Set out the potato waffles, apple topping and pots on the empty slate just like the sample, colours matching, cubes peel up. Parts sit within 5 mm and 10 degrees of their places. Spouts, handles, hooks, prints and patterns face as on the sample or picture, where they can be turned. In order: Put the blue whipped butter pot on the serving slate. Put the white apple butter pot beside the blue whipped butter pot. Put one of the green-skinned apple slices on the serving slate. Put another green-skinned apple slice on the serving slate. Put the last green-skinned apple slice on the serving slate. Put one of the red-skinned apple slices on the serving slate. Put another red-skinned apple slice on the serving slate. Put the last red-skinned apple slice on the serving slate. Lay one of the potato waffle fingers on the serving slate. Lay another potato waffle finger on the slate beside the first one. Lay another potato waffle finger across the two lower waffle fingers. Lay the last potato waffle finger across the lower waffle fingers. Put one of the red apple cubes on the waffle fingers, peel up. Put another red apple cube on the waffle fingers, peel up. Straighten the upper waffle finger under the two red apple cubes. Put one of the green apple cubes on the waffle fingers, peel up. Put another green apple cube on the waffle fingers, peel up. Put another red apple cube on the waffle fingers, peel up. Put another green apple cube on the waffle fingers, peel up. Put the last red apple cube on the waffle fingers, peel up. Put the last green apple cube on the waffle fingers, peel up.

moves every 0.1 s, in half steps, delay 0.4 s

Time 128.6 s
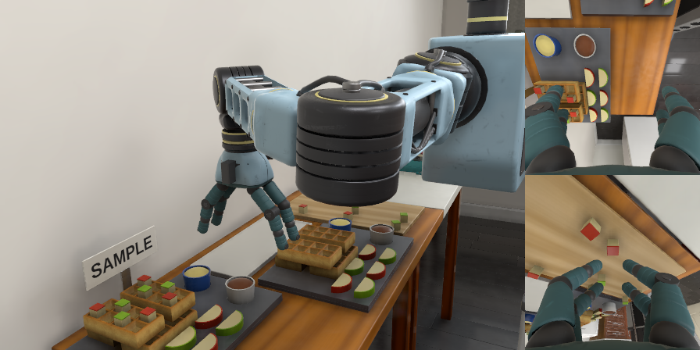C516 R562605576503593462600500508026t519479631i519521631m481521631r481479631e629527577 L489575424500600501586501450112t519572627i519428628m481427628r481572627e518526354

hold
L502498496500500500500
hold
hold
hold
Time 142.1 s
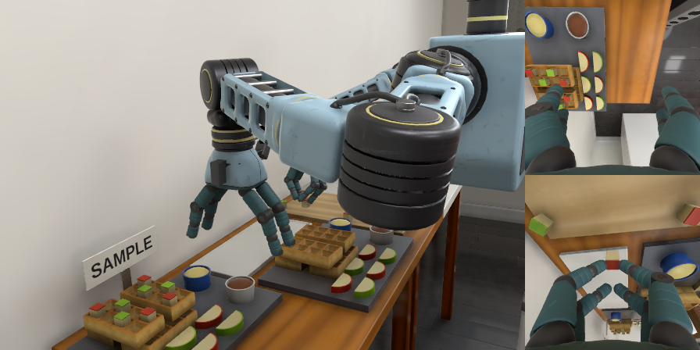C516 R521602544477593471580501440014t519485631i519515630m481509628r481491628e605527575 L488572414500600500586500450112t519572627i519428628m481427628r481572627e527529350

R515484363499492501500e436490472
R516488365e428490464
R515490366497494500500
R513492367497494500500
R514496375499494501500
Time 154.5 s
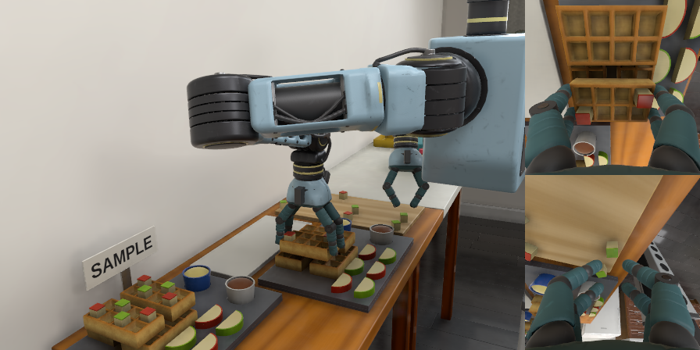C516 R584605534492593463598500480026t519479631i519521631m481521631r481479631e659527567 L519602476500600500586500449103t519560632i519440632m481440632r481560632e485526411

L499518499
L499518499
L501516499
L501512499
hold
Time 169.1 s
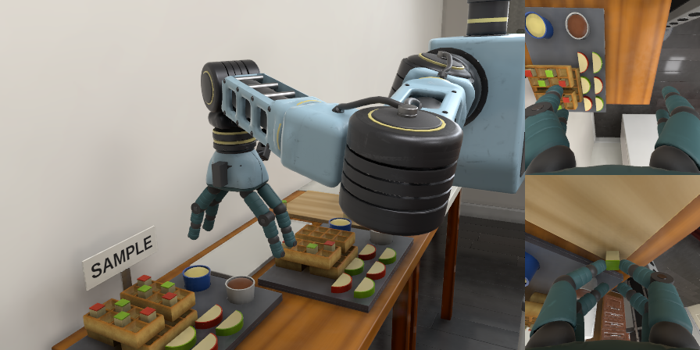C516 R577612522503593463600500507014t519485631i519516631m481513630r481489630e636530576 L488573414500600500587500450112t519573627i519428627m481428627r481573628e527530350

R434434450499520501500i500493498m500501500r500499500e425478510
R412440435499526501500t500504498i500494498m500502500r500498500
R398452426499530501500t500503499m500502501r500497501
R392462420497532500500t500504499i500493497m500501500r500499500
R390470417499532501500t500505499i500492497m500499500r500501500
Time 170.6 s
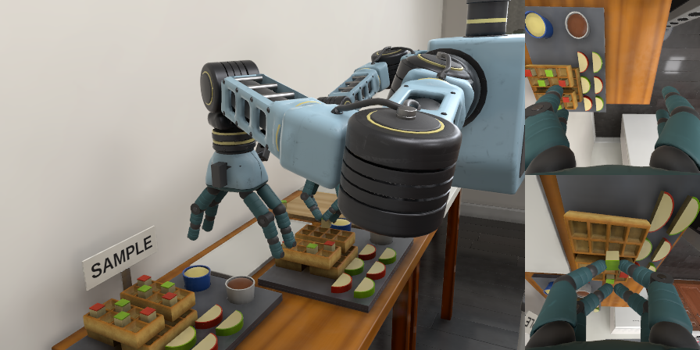C516 R525593485486593466591499459014t519485631i519515631m481510628r481493629e581525564 L488573414500600500587500450112t519573627i519428627m481428627r481573628e527531350

hold
hold
R501500501
hold
hold
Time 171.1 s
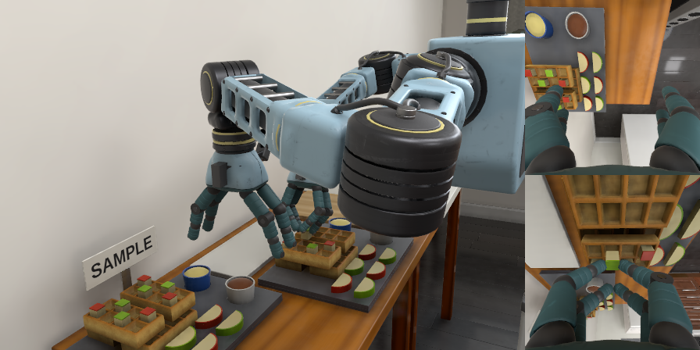C516 R515596477481593468586500450013t519485630i519515631m481509629r481493628e571527555 L488573414500600500587500450112t519573627i519428627m481428627r481573628e527530350

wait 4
R504506502
R504512502500502500500
R504518502
R503520500
R503518500
R503512500
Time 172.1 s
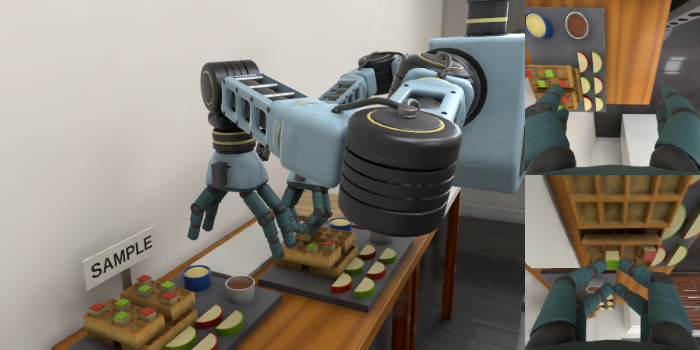C516 R515596477481593468586500449013t519485630i519515631m481509629r481493628e571527554 L488573414500600500587500450112t519573627i519428627m481428627r481573628e527530350

R503506500
hold
hold
hold
Rt500503499i500496499
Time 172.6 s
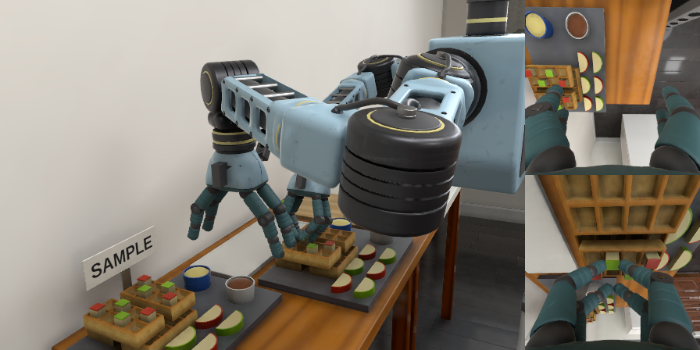C516 R515600477481593468586500449013t519485630i519515631m481509629r481493628e571529554 L488573414500600500587500450112t519573627i519428627m481428627r481573628e527530350

Rt500501500i500501500
Rt500498500i500502500m500502500r500498500
Rt500495500i500504500m500505500r500495500
hold
Rt500498500i500502500m500505501r500493501
Rm500505502r500493502
Rt500499500m500505502r500493502
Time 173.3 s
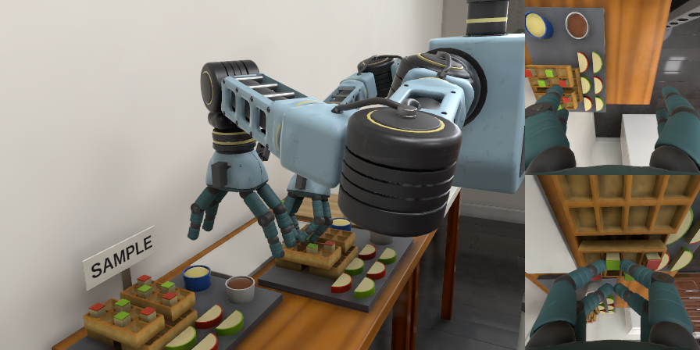C516 R515600477481593468586500449016t519485631i519517631m481509629r481493628e571529554 L488573414500600500587500450112t519573627i519428627m481428627r481573628e527530350

R503496503m500504502r500495502
R503492503m500503501r500496501
R505478509
R511458520500502500500
R520444545500504500500m500501500
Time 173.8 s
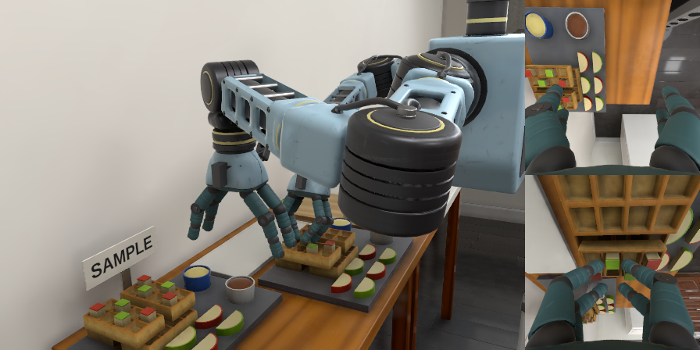C516 R515600477481593468586500449022t519481631i519520631m481517630r481484630e571529554 L488573414500600500587500450112t519573627i519428627m481428627r481573628e527530350

R527442573500506500500
R536454597500508500500
R543468613499508499500
R544482620499508499500e597486560
R547492623500508500500
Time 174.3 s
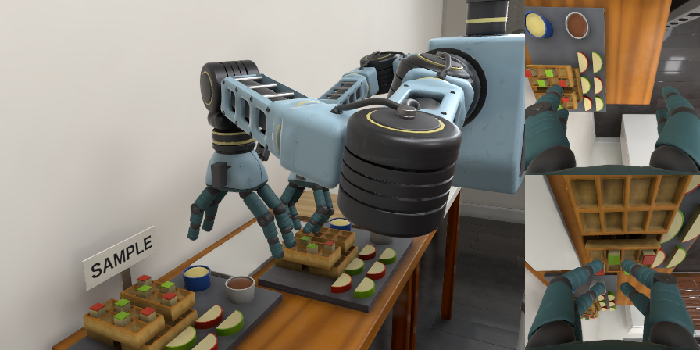C516 R516594481480593468585500448024t519480631i519520631m481519631r481480631e573526557 L488573414500600500587500450112t519573627i519428627m481428627r481573628e527530350

R547502623500510500500
R547508623501510499500
R547512623501510499500
R547514623501510499500
R547518623501510499500
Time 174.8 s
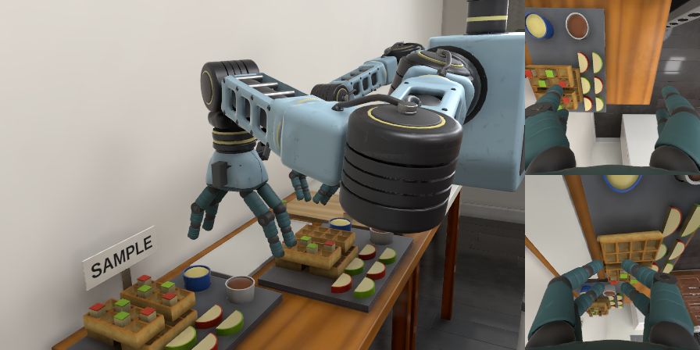C516 R524588504478592469582500443024t519480631i519520631m481520631r481480631e593522571 L488573414500600500587500450112t519573627i519428627m481428627r481573628e528529350

R545520622501510499500
R545522622500510500500
R545524622500510500500
R544526620501510499500
R545528619501508499500
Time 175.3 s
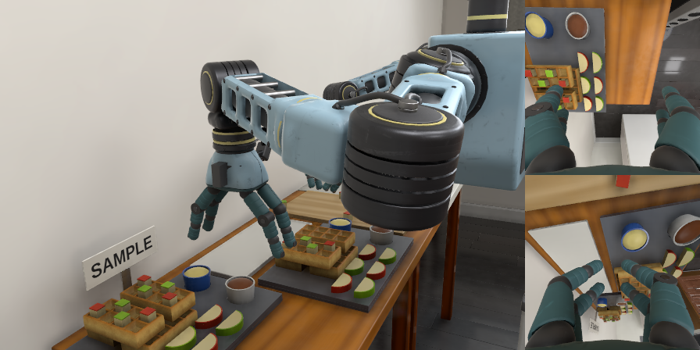C516 R533590531476592471577500437024t519480631i519520631m481520631r481480631e615524577 L488573414500600500587500450112t519573627i519428627m481428627r481573628e528529349

R544530618501508499500
R541530615501510499500
R539532606503510500500
R535530596503508500500
R530528576501506501500
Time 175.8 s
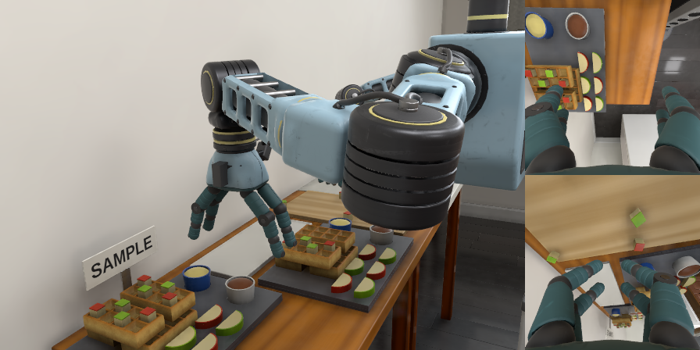C516 R542595557474592472573499431024t519480631i519520631m481520631r481480631e630526577 L488573414500600500587500450112t519573627i519428627m481428627r481573628e528529349

R523524557
R516520537501504499500
R508512520
R504506507
hold
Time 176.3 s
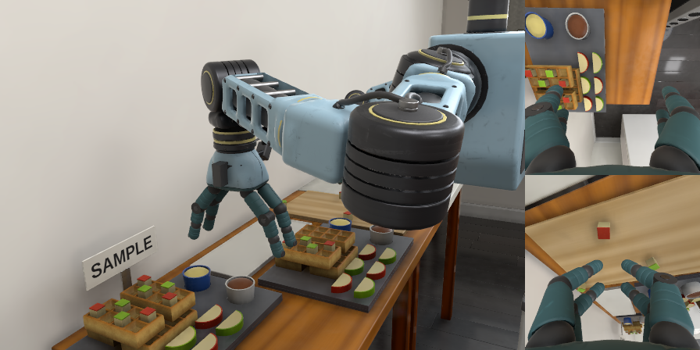C516 R549602580473592474569499427024t519480631i519520631m481520631r481480631e635528576 L488573414500600500587500450112t519573627i519428627m481428627r481573628e528529349

R501500499
hold
hold
hold
hold
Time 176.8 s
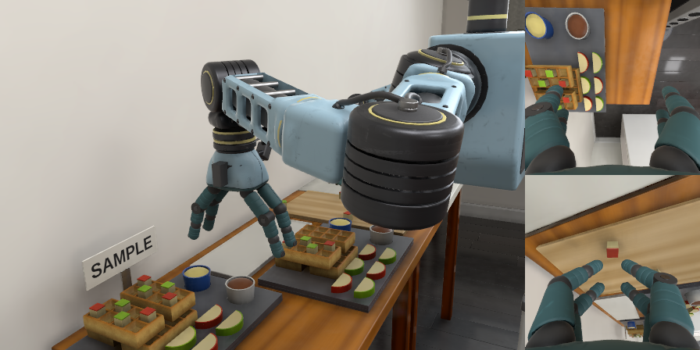C516 R551605585473593474567499426024t519480631i519520631m481520631r481480631e635529576 L488573414500600500587500450112t519573627i519428627m481428627r481573628e528529349

R500498497
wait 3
R501508499500500503500t500499500i500502500m500502500r500498500
R500518497
R501528499m500501500
R501530499
R501526499e493504501
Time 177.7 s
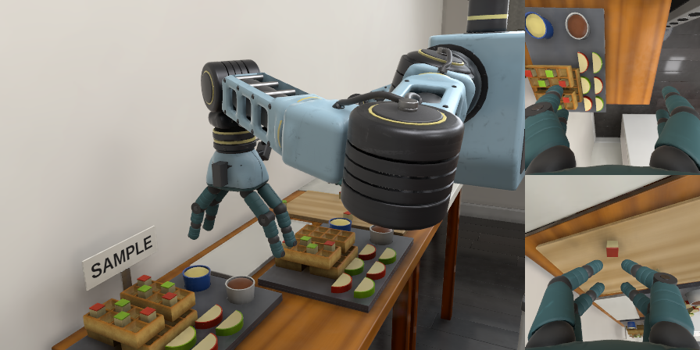C516 R551605584473593475567500426024t519480631i519520631m481520631r481480631e635529576 L488573414500600500587500450112t519573627i519428627m481428627r481573628e528529349

R501520499e491496503
R501510499e496498501
hold
hold
hold
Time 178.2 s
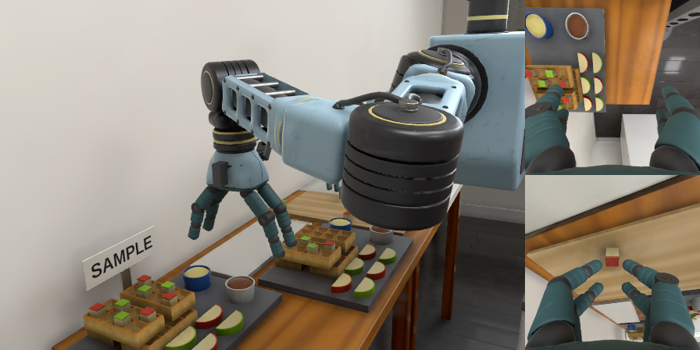C516 R551611584472592474567500426026t519479631i519521631m481521631r481478631e634530576 L488573414500600500587500450112t519573627i519428627m481428627r481573628e528529350

hold
Rt500504500i500495500m500495500r500505500
hold
Rt500504500i500495500m500495500r500505500
Rt500504500i500496500m500496500r500505500
Rt500502500i500496499m500496499r500504499
Rt500505498i500491497m500492497r500508497
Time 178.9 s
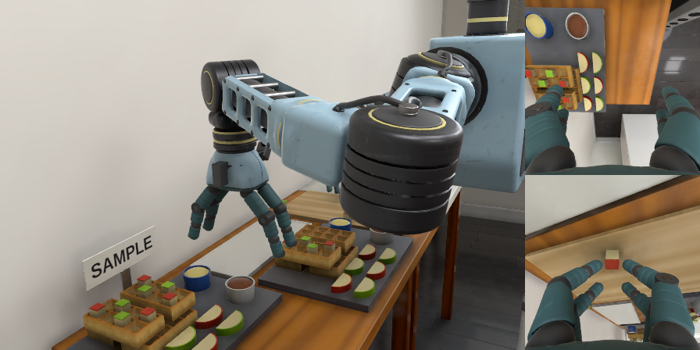C516 R551612584472592475567500426025t519480631i519521631m481520631r481479631e633530577 L488573414500600500587500450112t519573627i519428627m481428627r481573628e527530350

R501496499
R502492496t500505498i500491497m500494498r500506498
R498482480
R494470456500498500500
R488464426500494500500
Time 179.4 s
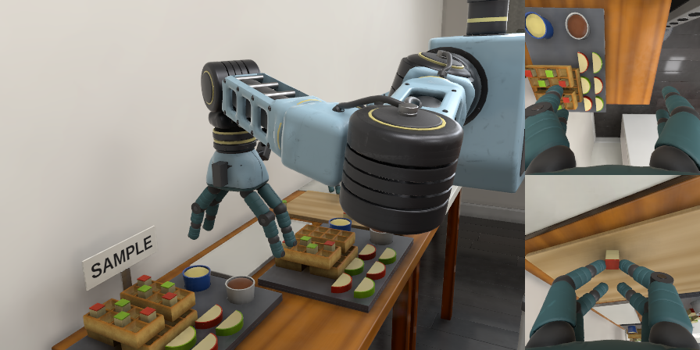C516 R551612584472592475567500426015t519484631i519515631m481513630r481487630e633530577 L488573414500600500587500450112t519573627i519428627m481428627r481573628e527530350

R482462396500490500500
R479464378500488500500
R478466368500488500500
R476470363500488500500
R475474362499488501500e457490507
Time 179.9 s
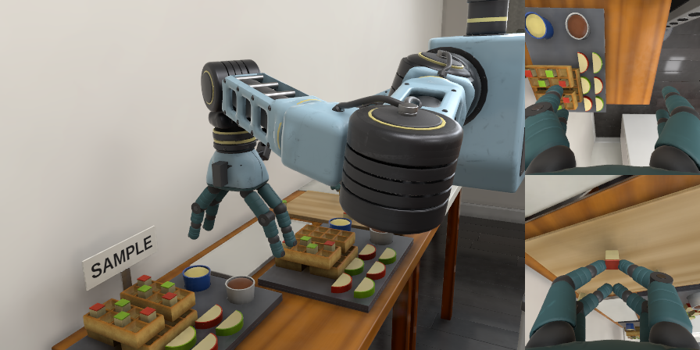C516 R550608578472593474568500427014t519485630i519515631m481508628r481492628e635529576 L488573414500600500587500450112t519573627i519428627m481428627r481573628e527530350

R477476361497488500500
R478478362497488500500
R478480362499488499500
R478482362500488500500
R477484361500486500500
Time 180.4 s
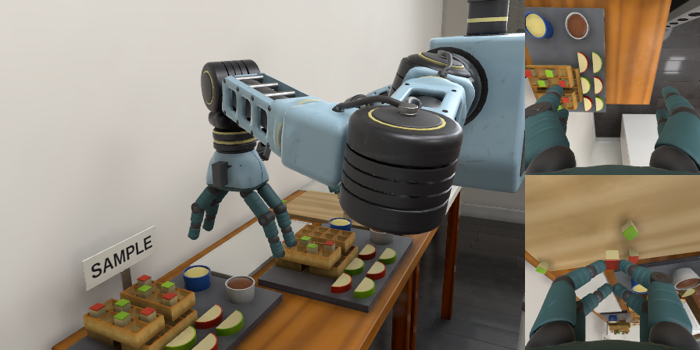C516 R545601550474593473574501433014t519485630i519515631m481508628r481492628e631527577 L488573414500600500587500450112t519573627i519428627m481428627r481573628e527530350

R477486361499486501500
R478488362499488501500e386500475
R478490365499488501500e385502465
R480492373499490501500e391500459
R483494385497490500500
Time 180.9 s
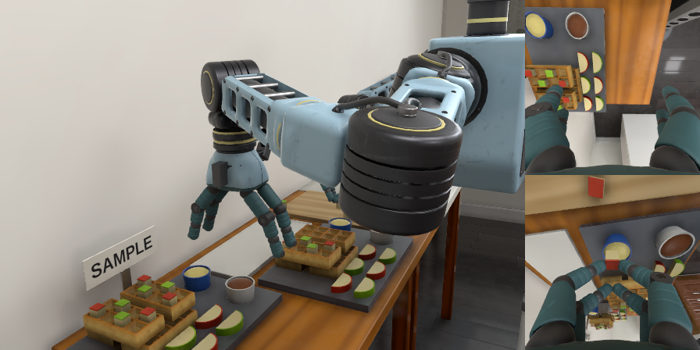C516 R540597520478593471580500440014t519485630i519515631m481508628r481492628e614526577 L488573414500600500587500450112t519573627i519428627m481428627r481573628e527530350

R486500406497492500500
R488502429499494501500
R493506454499496501500
R498506474
R502504490
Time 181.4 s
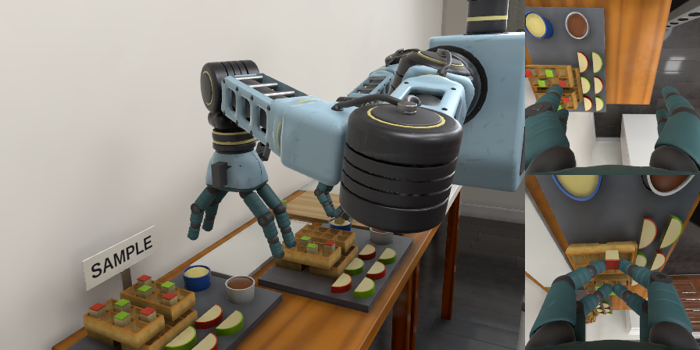C516 R535595492480593469585500447014t519485630i519515631m481508628r481492628e590527569 L488573414500600500587500450112t519573627i519428627m481428627r481573628e527530350

hold
hold
hold
hold
hold
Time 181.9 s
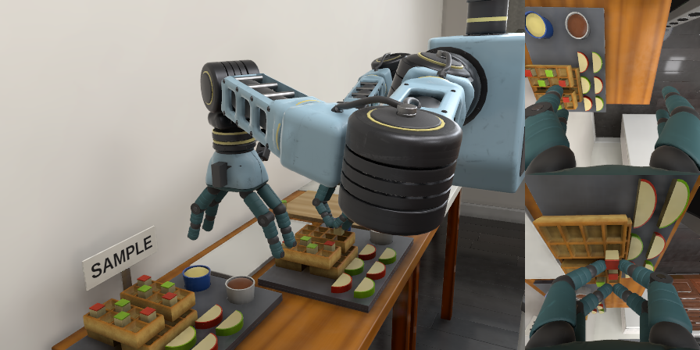C516 R533596482481593468586500449014t519485630i519515631m481508628r481492628e581529564 L488573414500600500587500450112t519573627i519428627m481428627r481573628e527530350

R504500502
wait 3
R503502500500498500500
R506504500
R507510499
R507514499501498501500
R506516497
R504516499
